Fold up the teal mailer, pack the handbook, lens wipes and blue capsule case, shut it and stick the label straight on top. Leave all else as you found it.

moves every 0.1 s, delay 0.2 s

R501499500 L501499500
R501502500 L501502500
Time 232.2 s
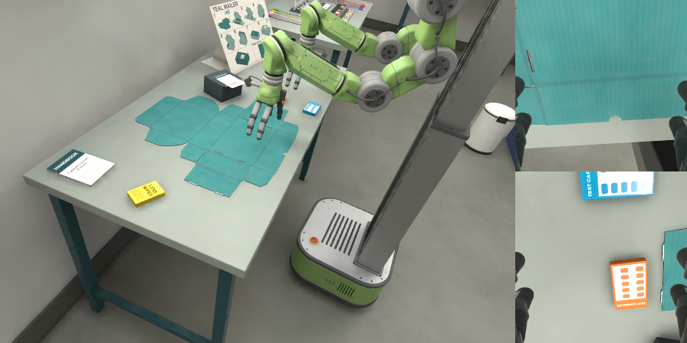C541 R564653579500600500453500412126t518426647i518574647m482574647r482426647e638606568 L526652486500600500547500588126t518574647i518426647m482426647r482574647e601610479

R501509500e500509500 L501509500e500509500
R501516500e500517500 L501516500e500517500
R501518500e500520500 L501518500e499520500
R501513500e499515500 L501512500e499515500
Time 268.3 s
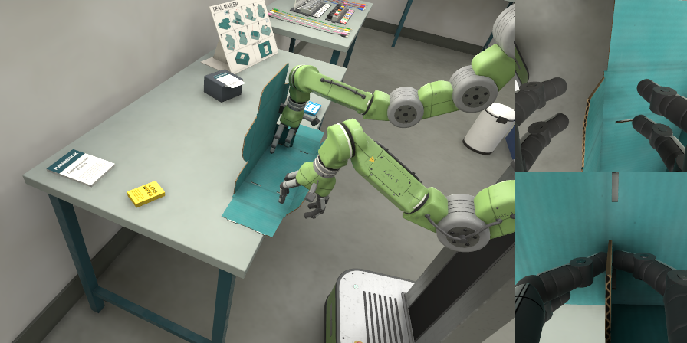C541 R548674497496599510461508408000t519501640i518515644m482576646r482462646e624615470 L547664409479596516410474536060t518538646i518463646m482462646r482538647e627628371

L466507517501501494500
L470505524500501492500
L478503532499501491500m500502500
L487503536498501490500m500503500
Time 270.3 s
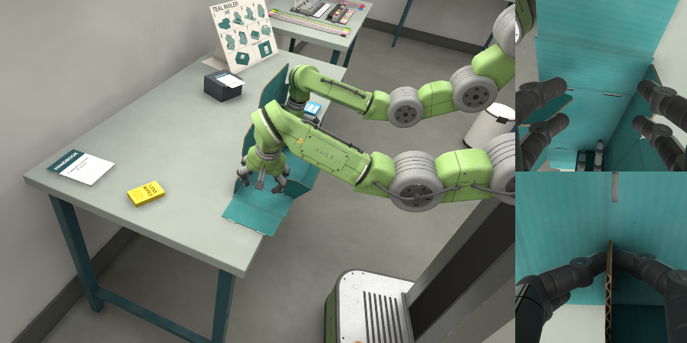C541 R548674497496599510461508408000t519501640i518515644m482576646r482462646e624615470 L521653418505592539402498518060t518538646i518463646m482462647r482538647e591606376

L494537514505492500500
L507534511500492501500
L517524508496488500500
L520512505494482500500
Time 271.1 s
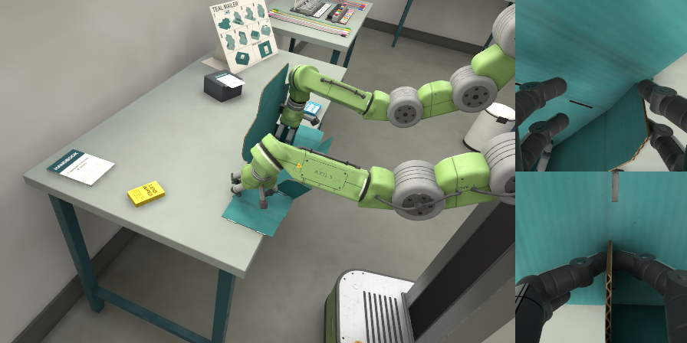C541 R548674497496599510461508408000t519501640i518515644m482576646r482462646e624615470 L519669426491588547402500481060t518538646i518463646m482462647r482539647e598613376

L513502511493479496500
L512502512493479496500r500497500
L512502513493480495500
L511502515494480495500i500499501
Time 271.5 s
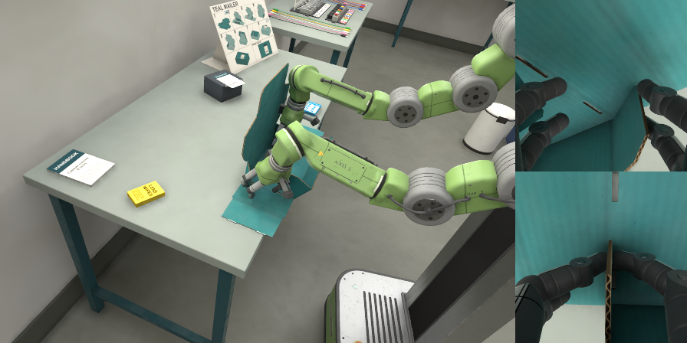C541 R548674497496599510461508408000t519501640i518515644m482576646r482462646e624615470 L526669429482592534412500453060t518538646i518463646m482462647r482540647e607618378

Re498502495 L508501516495479494500e499498515
L507501517495479494500r500497499
L505501518495480494500i500499500
L505501520495480494500r500497500
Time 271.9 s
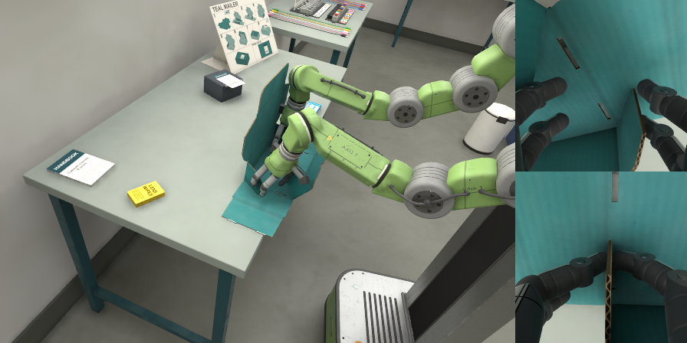C541 R548674497496599510461508408000t519501640i518515644m482576646r482462646e624615470 L531669434481596520429501429060t518538646i518462647m482462647r482539647e609617384

L505500524496481494500
L505500529497483495500
L502501535499489496500r500495500
L499502540500496498500r500490499
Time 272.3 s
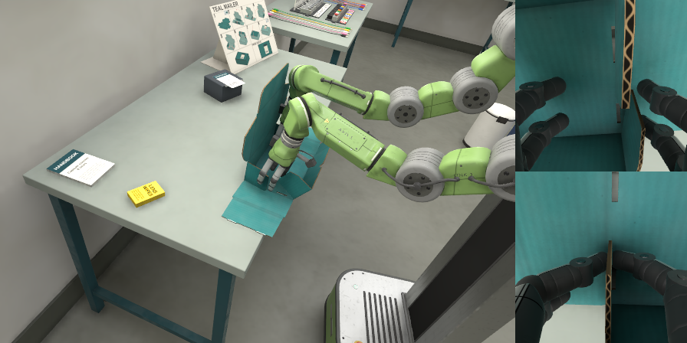C541 R548674497496599510461508408000t519501640i518515644m482576646r482462646e624615470 L534669441484598508453500412061t518538646i518462647m482462647r482540647e606612392

L490501539t500495500i500507499m500507499r500495500
L484501534t500500501i500501500m500500499r500498500
L487500521t500501500i500499500m500499500
L495497507r500498500
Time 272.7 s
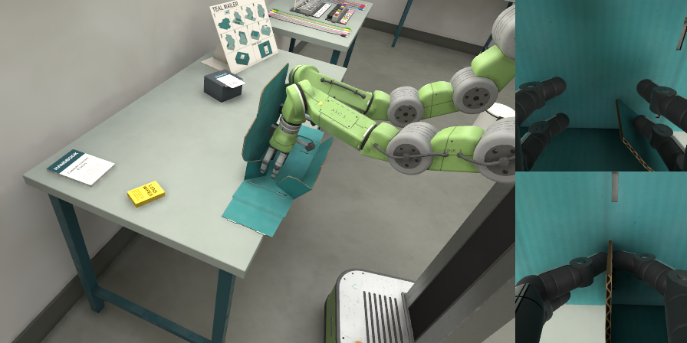C541 R548674497496599510461507408000t519501640i518515644m482575646r482462646e624615470 L534669456487599505462500408058t518537646i518463647m482463647r482538646e600602403

L503476493
L508455482501500499500m500499500
L507457462503499497500
L503474445505498493500
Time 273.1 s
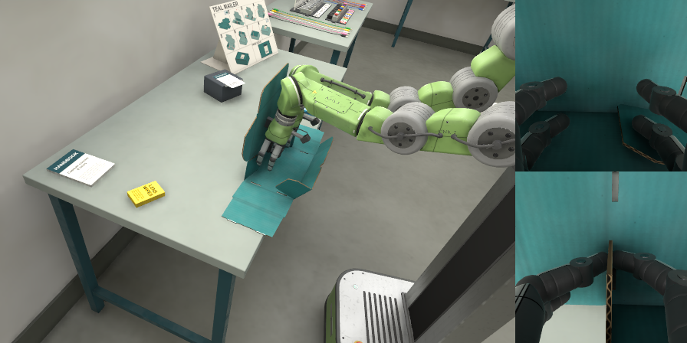C541 R548674497496599510462507408000t519501640i518515644m482576645r482462646e624615470 L532665461487599505461500408060t518538647i518462647m482463647r482538647e597597407

L499488434507497491500r500501500
Re498502495 L497493430508497490500e501518458
L498495429507497490500e501514459
L497496430508496490500e499508461
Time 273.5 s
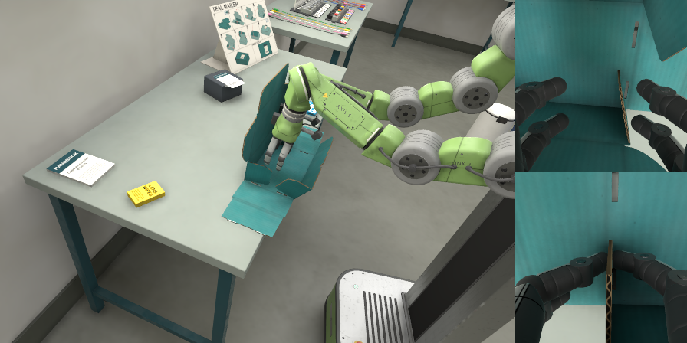C541 R548674497496599510461507408000t519501640i518515644m482576645r482462646e624614470 L535651441493599513464509407060t518538646i518462647m482462647r482537647e601606392

Re497504495 L496503431510496490500e500505460
L496513432512496491500e501507460
L495524435515496493500e504511460
Re498503495 L494532438518495494500e503513461
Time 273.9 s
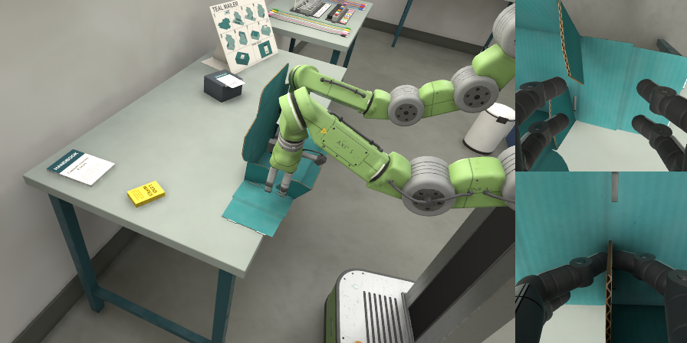C541 R548674497496599510461507408000t519501640i518515644m482576646r482462646e624614470 L535650413505597525471526408060t518538646i518462647m482462647r482538647e602610375

L494537440519494494500
L493534445518494495500
L495522465511496498500
L497509487
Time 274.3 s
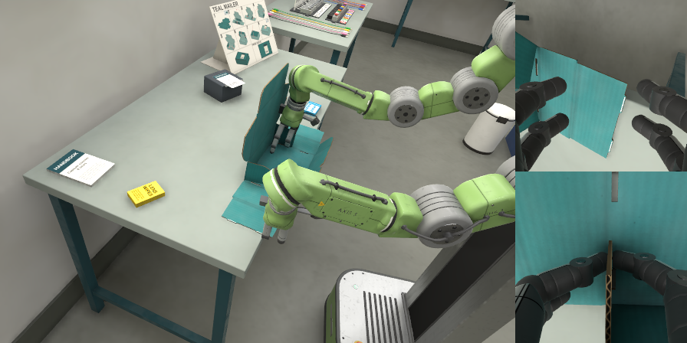C541 R548674497496599510461508408000t519501640i518515644m482575646r482462646e624614470 L533661387511586549481550416060t518538646i518462647m482462647r482538647e602615359

hold
L499501503499500500500
L499505502501500499500t500503500i500497500m500497500r500503500
L501529497509497498500t500508500i500491500m500492500r500509500
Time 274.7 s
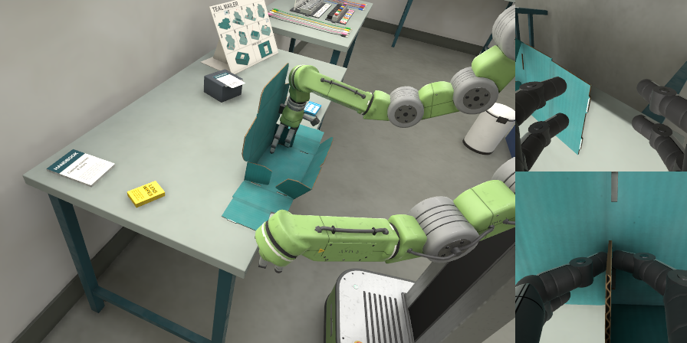C541 R548674497496599510461508408000t519501640i518515644m482575646r482462646e624614470 L532666377510581558484559421060t518538646i518462647m482462647r482538647e601615353

L503553494516495497500t500509500i500490500m500491500r500510500
L506560502516495497500i500493500m500493500
L506549514511496499500t500503500
L507534524506497500500
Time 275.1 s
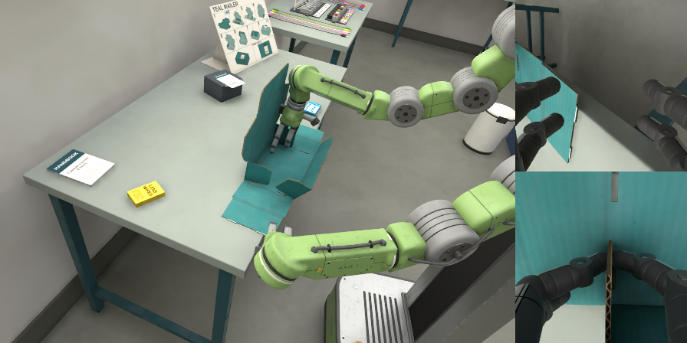C541 R548674497496599510461507408000t519501640i518515644m482575646r482462646e624614470 L533677377511573568489569428074t518545647i518455647m482456647r482545647e600616350

L506515527503499501500
L504489522501500502500
L502469517499501502500m500488500
L503459519498507502500m500484500
